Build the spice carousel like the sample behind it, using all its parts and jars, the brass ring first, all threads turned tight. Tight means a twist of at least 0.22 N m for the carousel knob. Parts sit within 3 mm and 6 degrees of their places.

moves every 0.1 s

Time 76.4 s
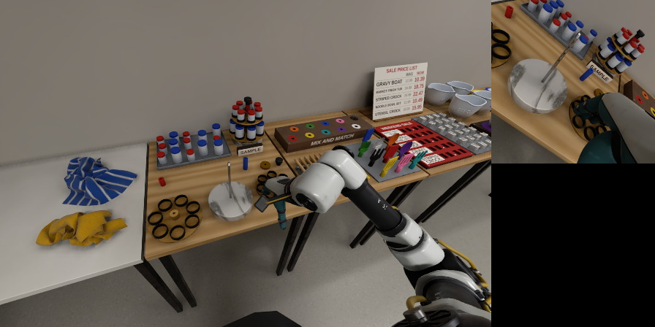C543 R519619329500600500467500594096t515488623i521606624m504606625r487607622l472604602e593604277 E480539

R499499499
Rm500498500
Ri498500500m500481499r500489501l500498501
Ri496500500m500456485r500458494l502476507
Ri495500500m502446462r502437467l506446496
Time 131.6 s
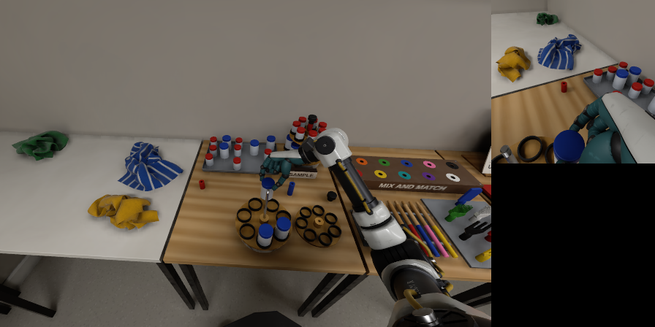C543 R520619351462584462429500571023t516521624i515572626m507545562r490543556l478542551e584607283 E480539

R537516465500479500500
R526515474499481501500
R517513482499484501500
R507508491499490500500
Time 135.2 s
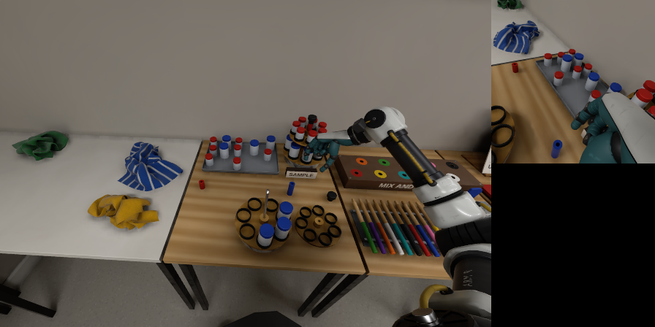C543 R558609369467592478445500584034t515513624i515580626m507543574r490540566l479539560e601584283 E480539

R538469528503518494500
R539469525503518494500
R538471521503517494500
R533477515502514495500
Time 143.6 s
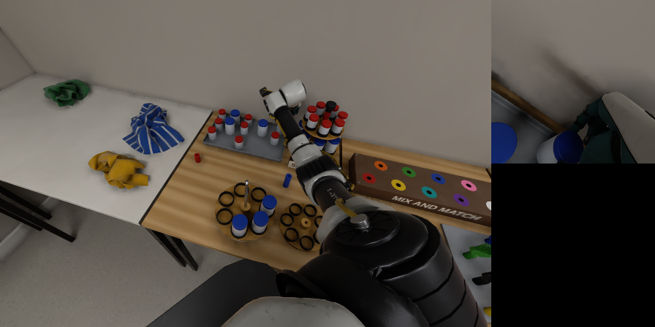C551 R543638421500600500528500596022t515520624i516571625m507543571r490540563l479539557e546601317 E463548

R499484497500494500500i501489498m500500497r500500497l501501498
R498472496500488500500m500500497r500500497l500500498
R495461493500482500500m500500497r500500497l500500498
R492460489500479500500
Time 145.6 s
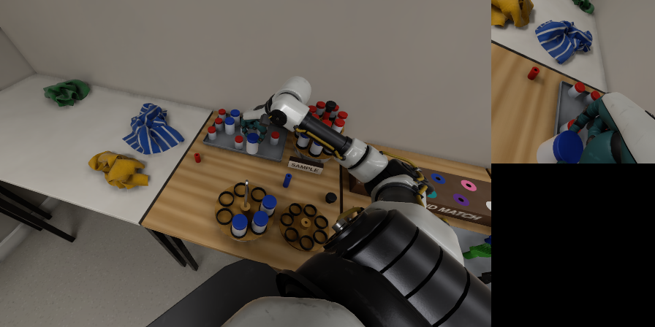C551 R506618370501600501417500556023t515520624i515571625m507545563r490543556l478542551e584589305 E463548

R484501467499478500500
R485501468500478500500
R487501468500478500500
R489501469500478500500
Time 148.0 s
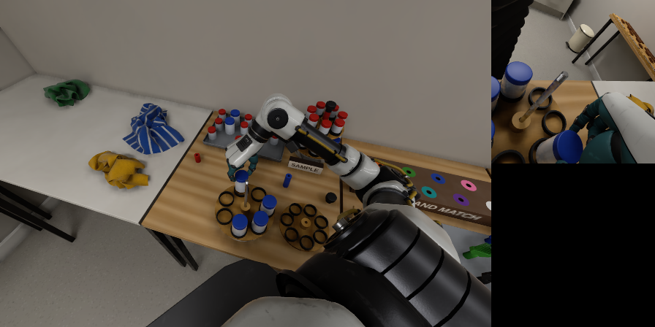C551 R498622334500600500412500452023t516520624i515571625m507545563r490543556l478542551e580595304 E463548

R499500498
R498503497
R498508497
R499512498
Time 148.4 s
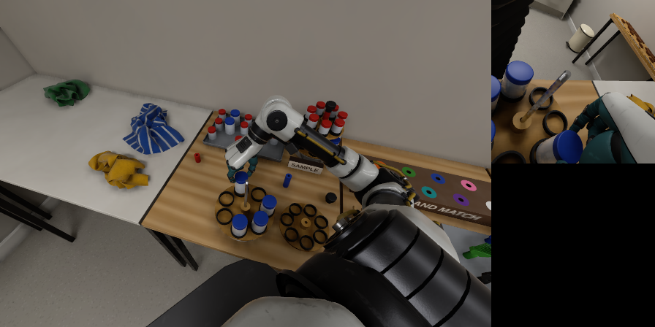C551 R498624334500600500412500452023t516520624i515571625m507545563r490543556l478542551e579596303 E463548

R500511499
R501507499
R501503500
R500501500t500508499i501492499
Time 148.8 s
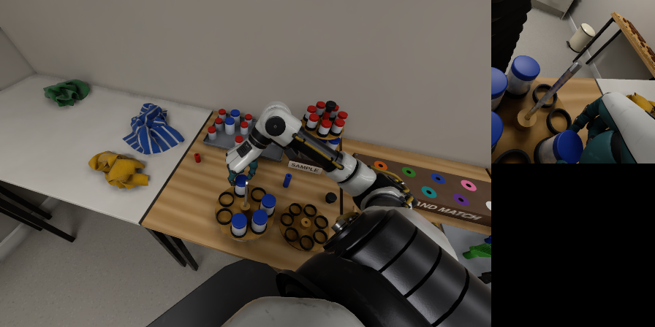C551 R498627334500600500412500452023t516520624i515571625m507545563r490543556l478542551e579598301 E463548

Rt500503500i500497500
Rt500499500i500501500
Rt500497500i500503500
Rt500495500i500505500
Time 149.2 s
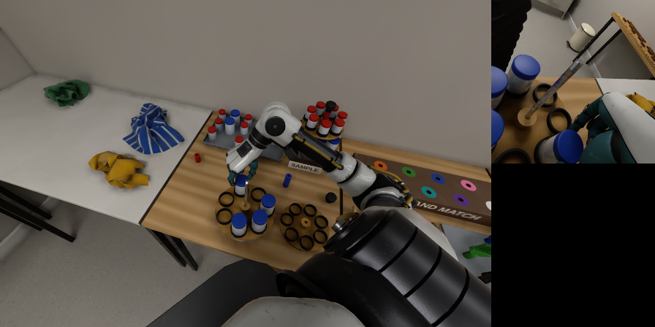C551 R498628334500600500412500452027t516517624i515574626m507545563r490543556l478542551e579598301 E463548

hold
Rt500499500i500503500m500499504r500499502l500499501
Ri500502500m500499507r500498506l501498505
R499498500500501500500t499501500m500499507r500499504l500499503
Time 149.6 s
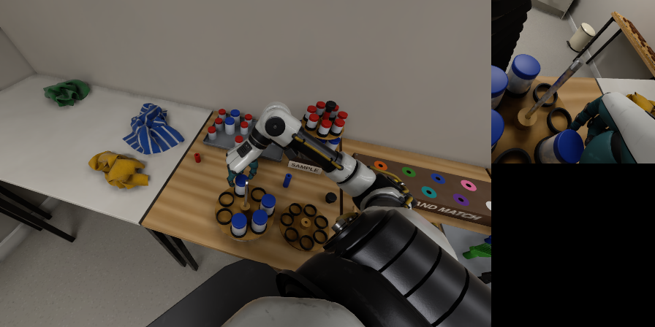C551 R498628334500600500412500452030t516515624i515578626m507543568r490542560l478540554e579599301 E463548

R499496503499507499500t499500500m499500506r500497504l501499505
R499494510498514499500r500498504l501499504
R499495523497520499500m500500503
R500498537497522499500t500498500i500502500r500500502l500500502
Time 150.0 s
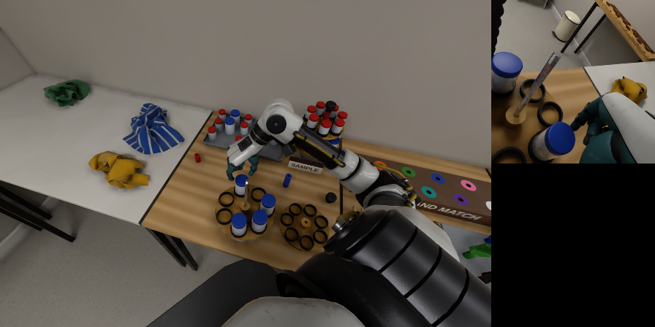C551 R498627340501600497405500469030t515515624i515578626m506543574r490540564l479539558e580596302 E463548

R503502550497522499500r500500502l500500501
R507504557497521499500i500502500
R511504560497521500500r500501501
R514503561497522500500
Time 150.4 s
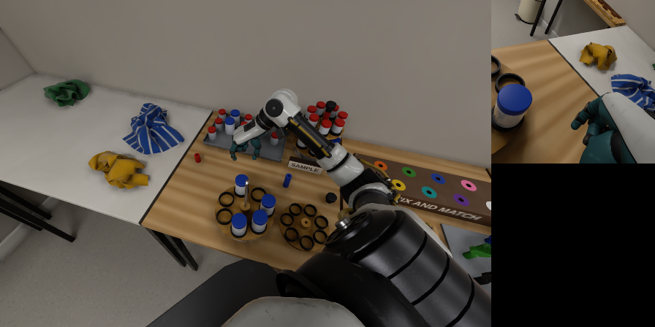C551 R501628361500600492400499497033t515514624i515580626m506543574r490540566l479539559e573599306 E463548

R517503561498522500500
R519502560498522500500
R520501558498522500500
R520499558498522500500
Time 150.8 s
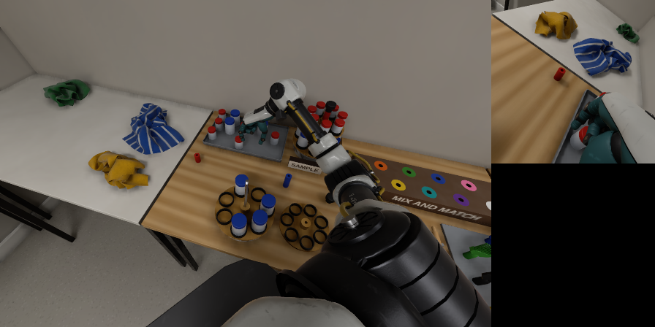C551 R508630383497599488403500526033t515514624i515580626m506543574r490540566l479539559e564599312 E463548

R521498559498522500500
R522497558498522501500
R522496556498522501500
R521495550498521501500
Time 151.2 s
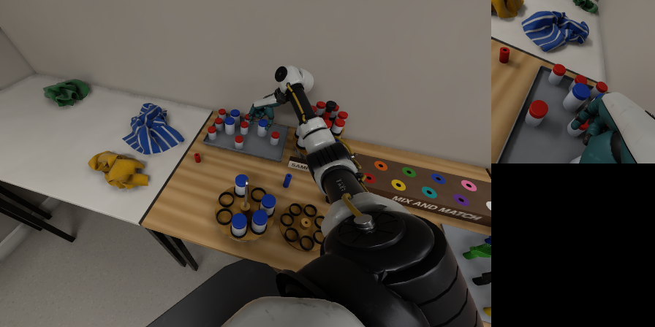C551 R515629402492599486413500549033t515514624i515580626m506543574r490540566l479539559e552593321 E463548

R517495540499521501500
R513496530499521501500
R509497519499521501500
R505498511499519501500
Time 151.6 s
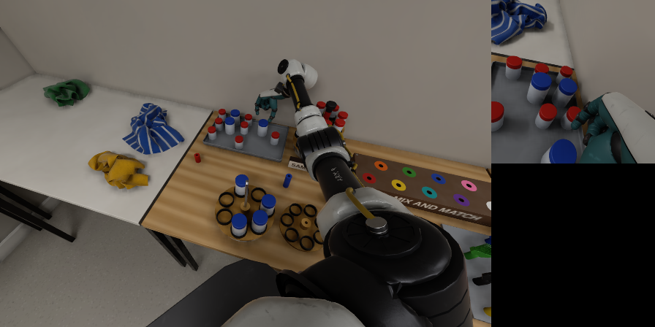C551 R521629416485598486431500573033t515514624i515580626m506543574r490540566l479539559e545586327 E463548

R503498504500513501500
hold
hold
R499498498
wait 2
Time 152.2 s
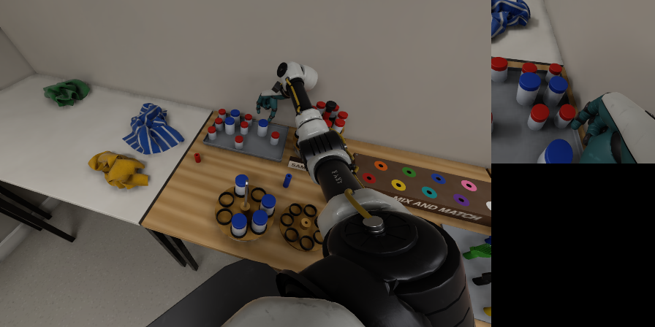C551 R521629417484598487438500578033t515514624i515580626m506543574r490540566l479539559e546588326 E463548

hold
R500497497
R500497496
hold
hold
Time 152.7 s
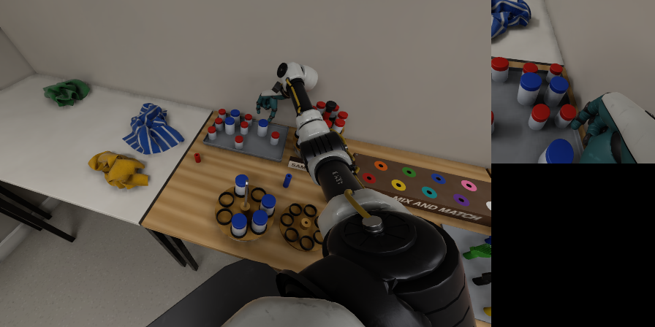C551 R521629417484598487438500578033t515514624i515580626m506543574r490540566l479539559e547588325 E463548

hold
R500506498
R500515498t500505500i500495500
R500521498
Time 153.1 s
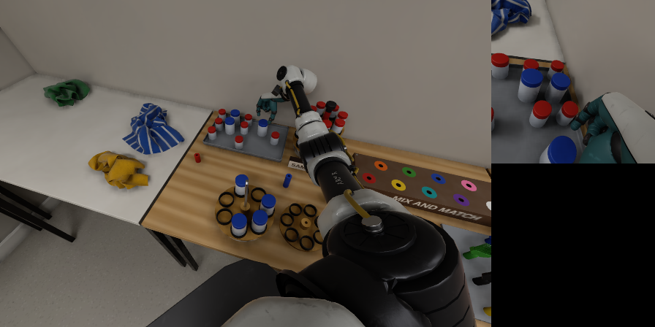C551 R521633417484598487438500578029t515516624i515578626m506543574r490540566l479539559e546589325 E463548

R500518498t500505500i500495500
R500512498t500504500i500494500
R500507498t500504500i500494500
R500502498t500504500i500494500
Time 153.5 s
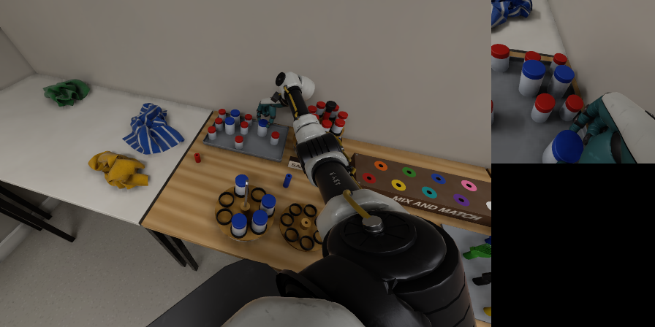C551 R521638417484598487438499578023t515519624i515572626m506543574r490540566l479539559e545589325 E463548

R500500498t500503499i500496499
Rt500507499i501492498m500500498r500500498l500500499
Rt500511498i501488497m500500497r500500497l500500497
Ri501489498m500500497r500500497l501500497
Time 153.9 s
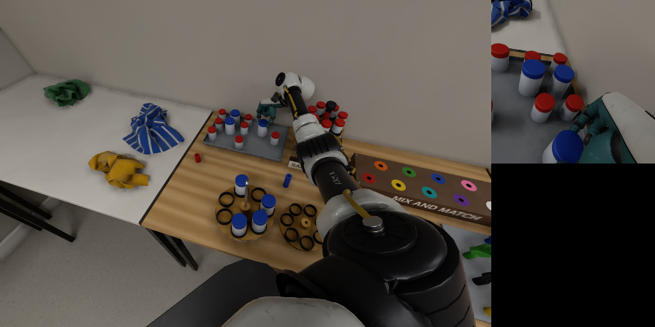C551 R521638417484598488438500578022t515520624i515571625m507543572r490540563l478540557e544589325 E463548

R500497497500499500500t500512498i501489498m500500497r500500497
R499494495500493500500m500500497r500500497l501501498
R498490492500486500500m500500497r500500497l500500498
R496487485500481500500
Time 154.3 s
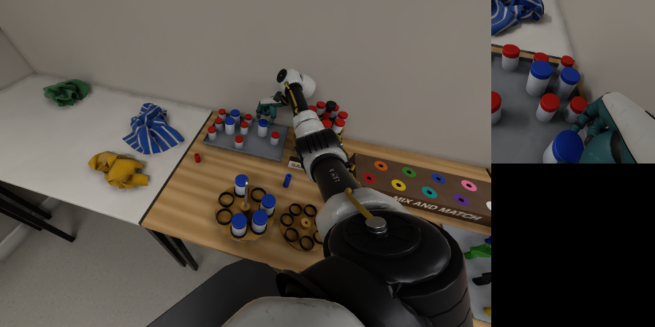C551 R521636415485598485429500571022t515520624i515571625m507543568r490540560l479540554e543587327 E463548

R495485477500480500500m500500497r500501497l500500498
R495484467500480500500
R494484461500479500500t501512498m500500497l500501498
R493485457500479500500r499501498
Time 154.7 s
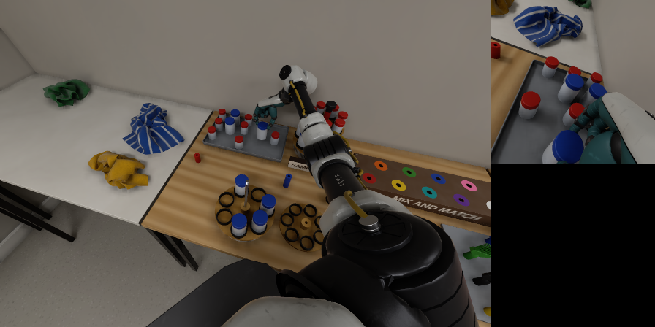C551 R519632404490598482413500549022t515520624i515571625m507543565r490541557l479541552e549590324 E463548

R493486456500479500500
R494486455499480500500m500501499r500501499l500501499
R495486456499480500500
R495486456499479500500
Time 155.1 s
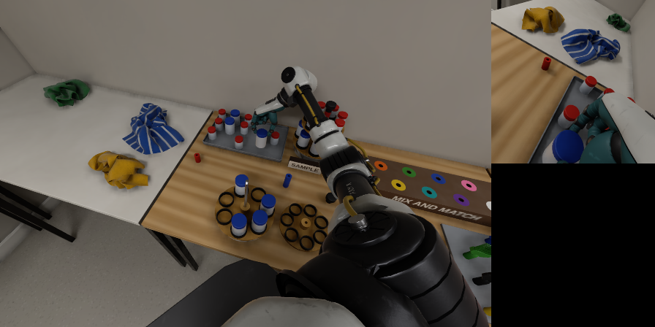C551 R517628390495598481404500528022t515520624i515571625m507544564r490542556l478542551e560593318 E463548

R495486456499479501500
R495487456499479501500
R496487456499480501500
R496487455499480500500
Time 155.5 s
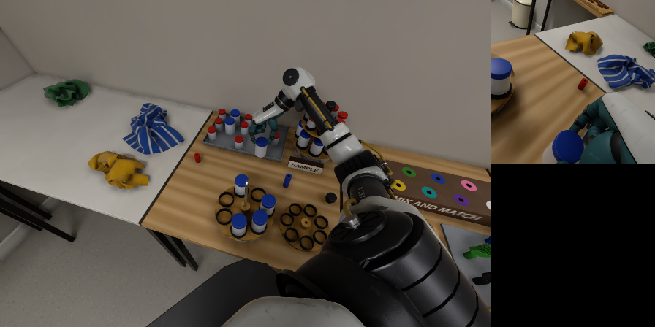C551 R515623372501598480400500497022t515520624i515571625m507544564r490542556l478542551e569593314 E463548

R496487454500480500500
R495488453500479500500
R496490452499479500500
R496492449499479500500
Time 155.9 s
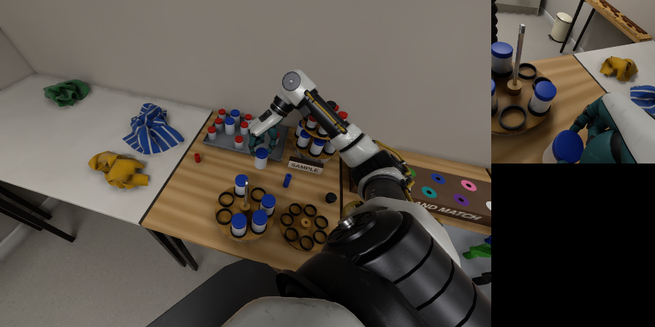C551 R514620355507598481404501471022t515520624i515571625m507544564r490542556l478542551e577589311 E463548

R496495447499480500500
R496500446499480501500
R495504448499480501500
R495505459500482500500
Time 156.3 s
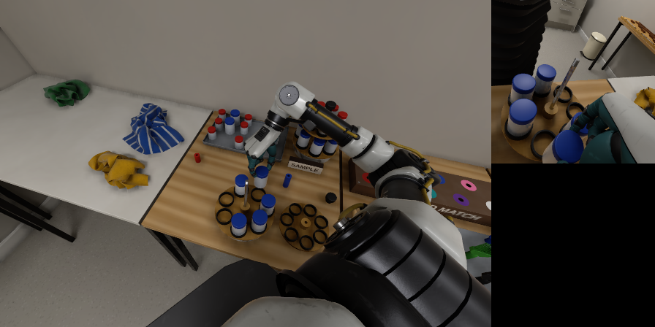C551 R513621336511598483415500447022t515520624i515571625m507544564r490542556l478542551e584585307 E463548

R495504470500485500500
R496502484500491500500
hold
hold
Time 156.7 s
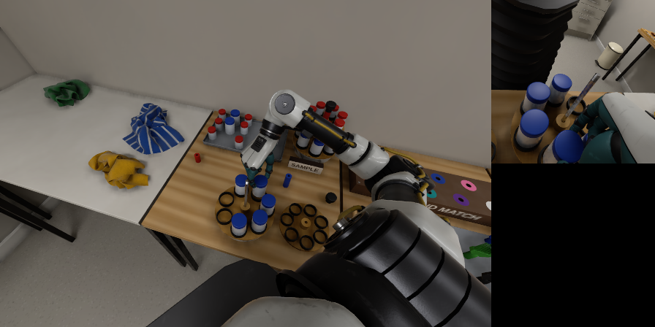C551 R512622330513598484422500438022t515520624i515571625m507544564r490542556l478542551e583588306 E463548

R499498500499500500500
hold
R499498499
hold
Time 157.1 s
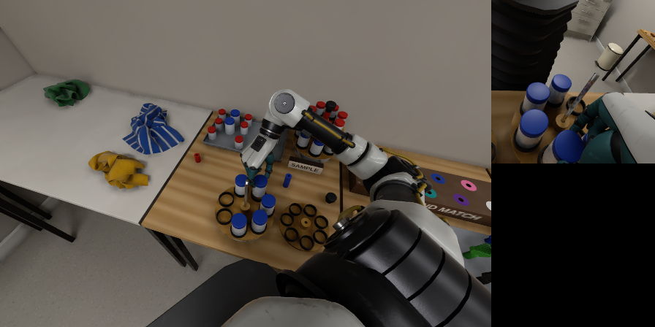C551 R512622330513598483422500438022t515520624i515571625m507544564r490542556l478542551e582589306 E463548

R499499499
R499502498
R498506498
R499511498
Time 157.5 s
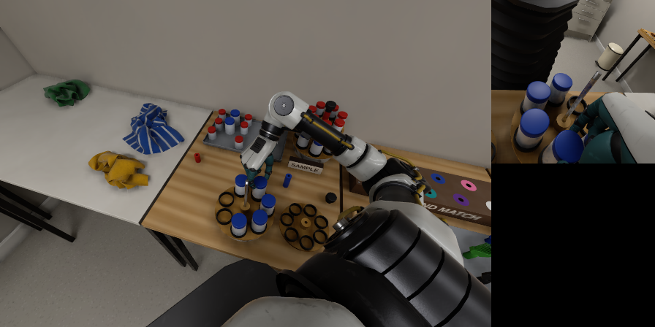C551 R512623330513598483422500438022t515520624i515571625m507544564r490542556l478542551e582590306 E463548

R499512498
R500509498
R500505498
hold
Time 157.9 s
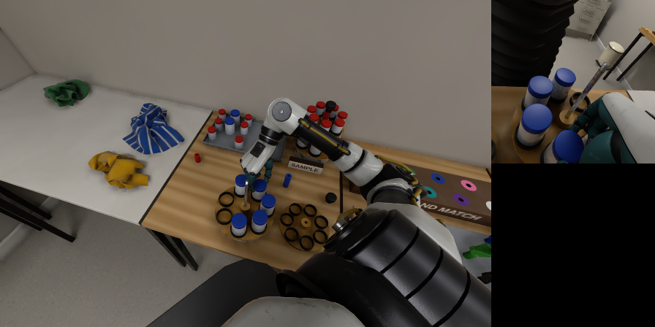C551 R512627330513598483422500438022t515520624i515571625m507544564r490542556l478542551e581593304 E463548

R500500499t501506499i501494499
Rt500501500i500501500
Rt500498500i500502500
Rt500496500i500504500
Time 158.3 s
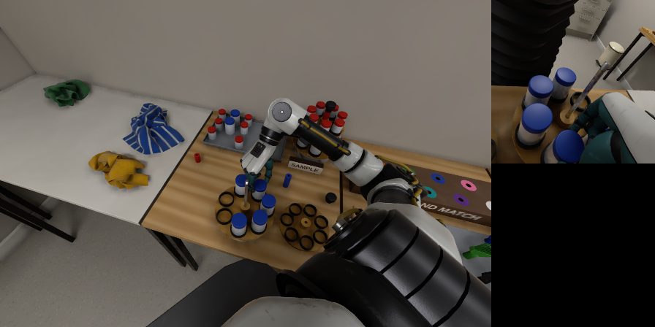C551 R512628330513598483422500438025t515518624i515573625m507544564r490542556l478542551e581593304 E463548

Rt500495500i500506500m500499503r500499502l500499501
Rt500497500m500500506r500497503l500499503
Rm500499507r500499506
Rm500500506r500499504l501499506
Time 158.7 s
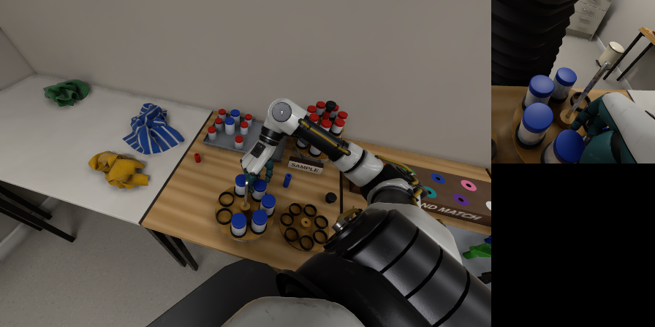C551 R512628330513598483422500438031t515515624i515578625m507543570r490540561l478541554e581593304 E463548

R498491500500503500500m500500504r500500503
R497478501500508500500m500500503r500500502l500500503
R493467507501514500500t500498500i500502500r500500502l500500502
R487464515501518500500r500500502
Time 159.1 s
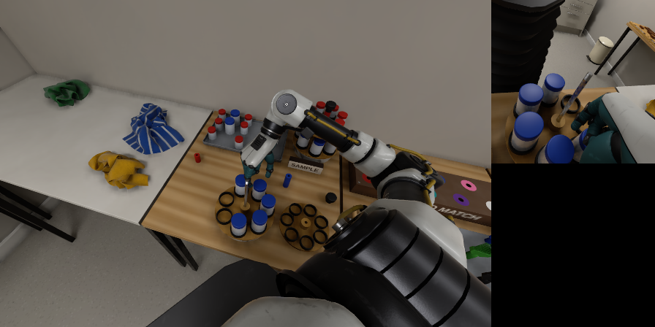C551 R511620331511598483415500447032t515514624i515580625m507543574r490540564l478540559e585585306 E463548

R480469526500521500500t500499500r500500502
R475479536500521500500l500499501
R475490544500521500500
R477499547500521500500
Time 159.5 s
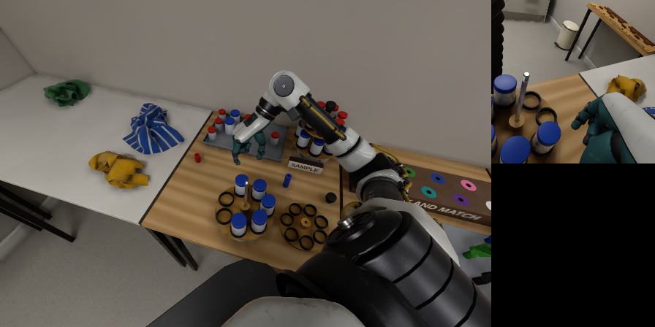C551 R502613345506598480404500472033t515513624i515580625m507543574r490540565l478539560e576591310 E463548

R482506549500521500500
R485510549500521500500
R487513550501521500500
R488514551501522499500
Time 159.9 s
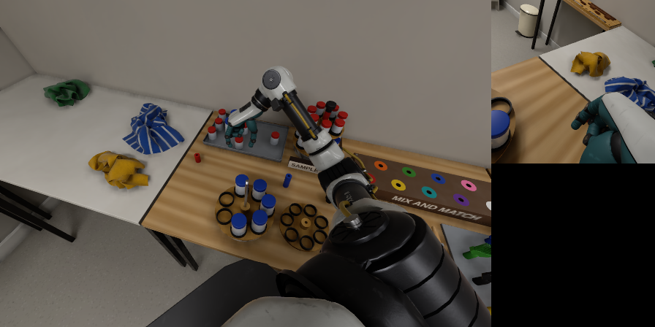C551 R497616362500598478400499496033t515513624i515580625m507543574r490540565l478539560e560599314 E463548

R489514552501522499500
R490513552501521499500
R490512552501521500500
R490511552502521500500
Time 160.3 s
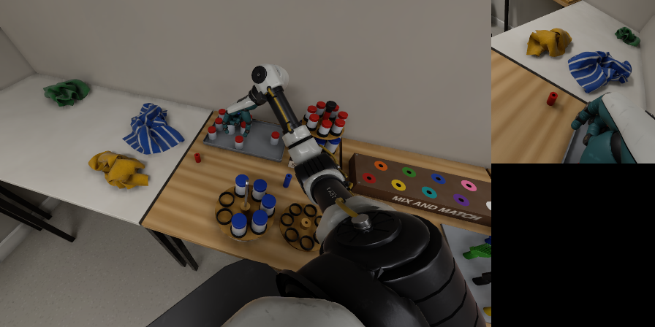C551 R492622384494597479404500527033t515513624i515580625m507543574r490540565l478539560e546600318 E463548

R489510551502521499500
R489509550502521499500
R490507547501521499500
R492506544501522499500
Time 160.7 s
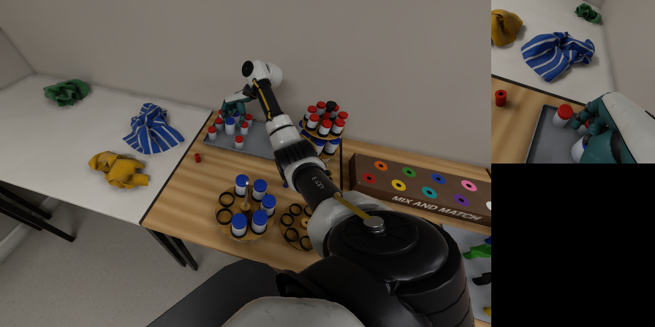C551 R488625403489598481415500552033t515513624i515580625m507543574r490540565l478539560e532594324 E463548

R493505539501521499500
R494505533502521499500
R495504527502522499500
R497504519502522499500
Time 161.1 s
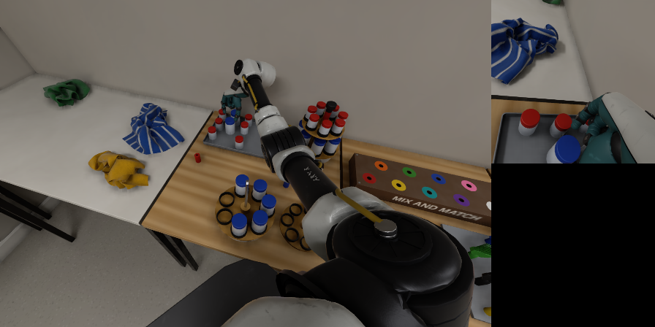C551 R486628416485598485433501574033t515513624i515580625m507543574r490540565l478539560e523586327 E463548

R498502512501521500500
R499501506501520500500
R499500502501515500500
R500500500
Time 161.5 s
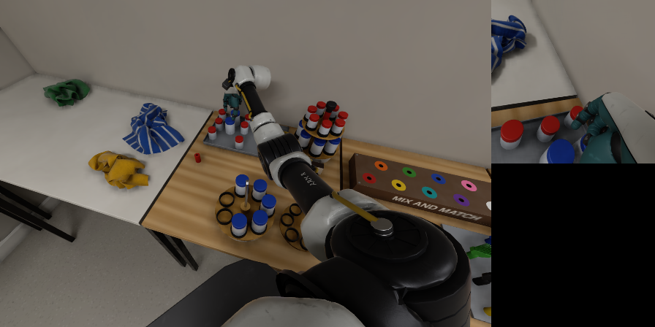C551 R485629419482598489450500587033t515513624i515580625m507543574r490540565l478539560e521590325 E463548

hold
R500498498500501500500
R500498498
hold
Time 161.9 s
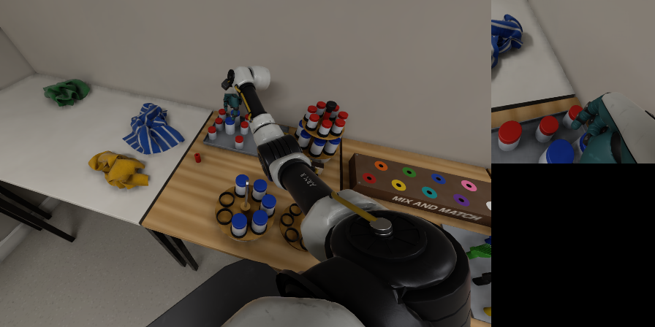C551 R485629419481598490452500588033t515513624i515580625m507543574r490540565l478539560e521591325 E463548

R500499498
R500506498
R501515497t500505500i500495500
R501520497
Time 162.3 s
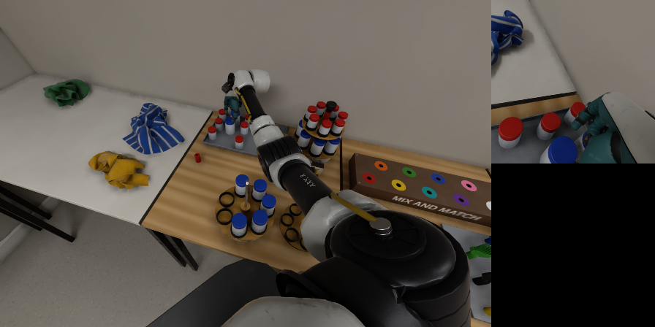C551 R485633419481598490452500588030t515516624i515578626m507543574r490540565l478539560e521591324 E463548

R500518498t500505500i500495500
R500513498t500504500i500494500
R499507498t500504500
R500502498t500504500i500494500
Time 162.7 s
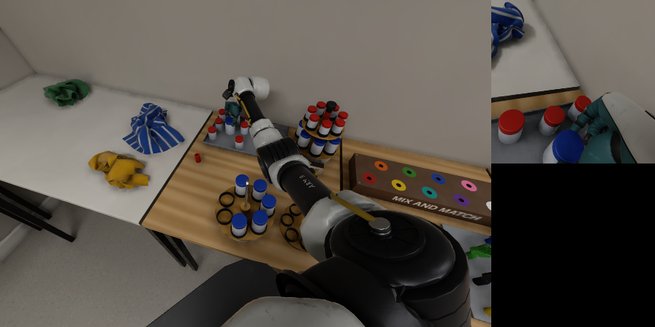C551 R485638419481598490452500588023t515520624i515573626m507543574r490540565l478539560e521592324 E463548

R500501498t500502500i500497500l501500499
Rt501506499i501493499m500500498r500500499l501501498
Rt501511498i502489497m500500497r500500497l501500497
R500498498i502488497m500500497l501500497
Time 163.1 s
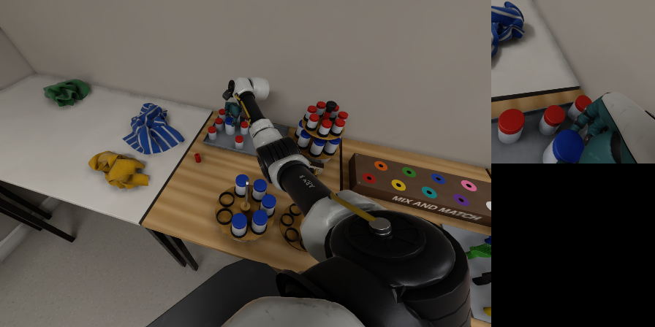C551 R485638419481598490452500588022t515520624i515571625m507543572r490540563l479539558e520592324 E463548

R499496497500499499500t500513498i501487497m500500497r500500497
R498491491500493499500m500500497r500500497l500500497
R496484484500486500500m500500497
R494479470500481501500t501512498m500500497r500500497l500500498
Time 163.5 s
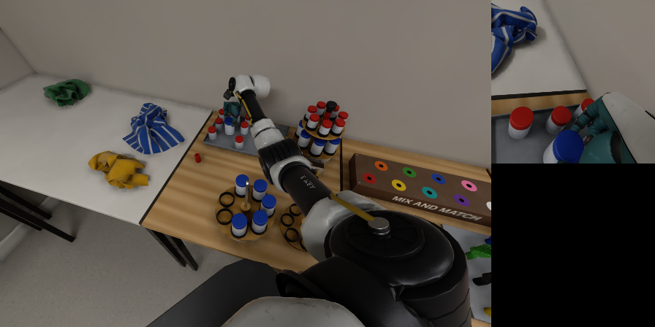C551 R485636416483598488445500584022t515520624i515571625m507543568r491540560l479539555e522593323 E463548

R492477457500479501500m500500497l500501498
R492479445500478500500
R493480440500478500500m500500497r499501498l500501498
R495483438500478500500
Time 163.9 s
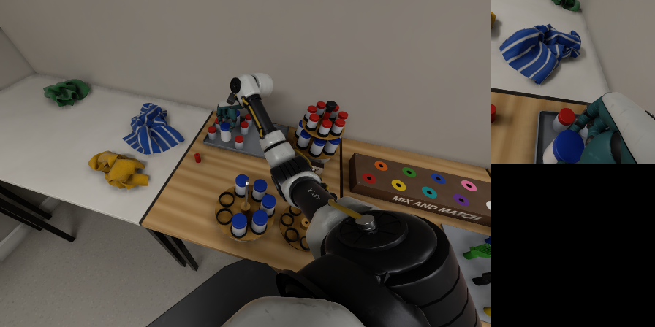C551 R482628396487598485423500563022t515520624i515571625m507543564r490540558l479540552e530602318 E463548

R496485437499478500500
R498486437499478500500i502488498m500502499r500501499l500501499
R499487438499478500500
R500487438499478500500
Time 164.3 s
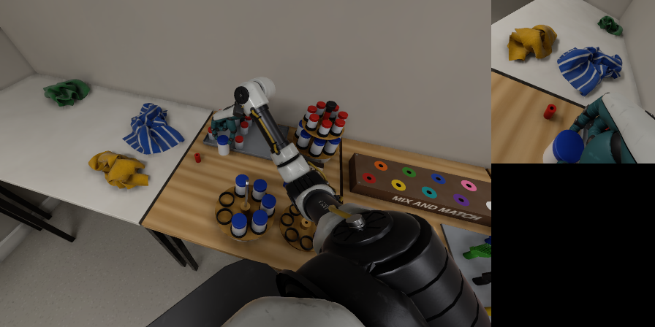C551 R481624376492598482409500542023t515520624i515571625m507545563r490541556l478541551e541609311 E463548

R500487438499478500500r500502499
R500487437499479500500
R501488437499478501500
R502489437499478501500
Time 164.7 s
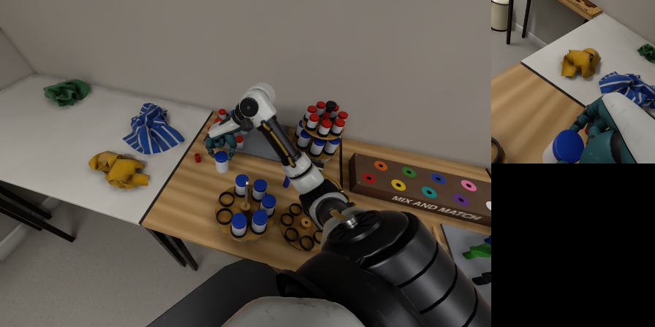C551 R481620352497598481401500515023t515520624i515571626m507545563r490543556l478541551e550612306 E463548

R503490437499479500500
R503491436499479500500
R504494437499479500500
R505499439499478500500
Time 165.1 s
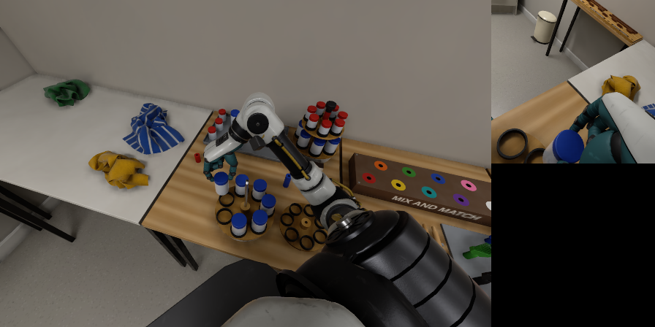C551 R483618326503598481401500484023t515520624i515571626m507545563r490543556l478541551e557613301 E463548

R506504444499479500500
R505508456499481500500
R503510470499484500500
R501508485499490500500
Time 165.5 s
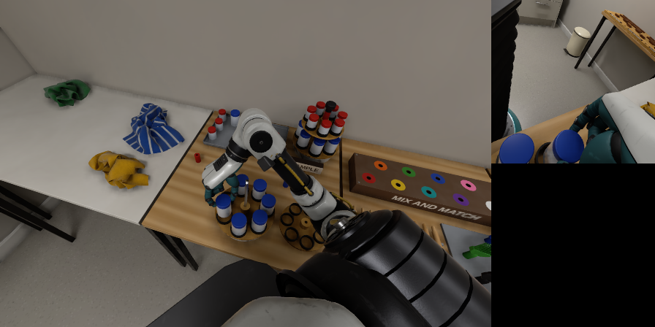C551 R485621312507598481407500463023t515520624i515571626m507545563r490543556l478541551e557618295 E463548

R499503494
hold
hold
hold
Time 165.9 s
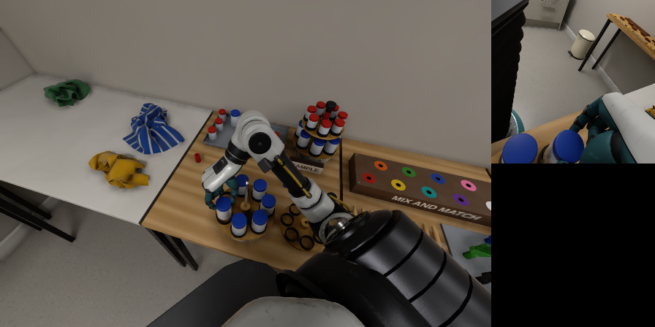C551 R486622311508598481408500460023t515520624i515571626m507545563r490543556l478541551e556619293 E463548

hold
hold
R499499500
R498499501
hold
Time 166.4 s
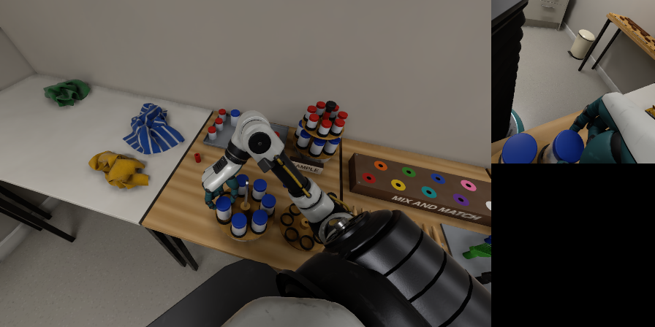C551 R485622311508598481408500460023t515520624i515571626m507545563r490543556l478541551e555619293 E463548

hold
Rt502513497
hold
R500500498
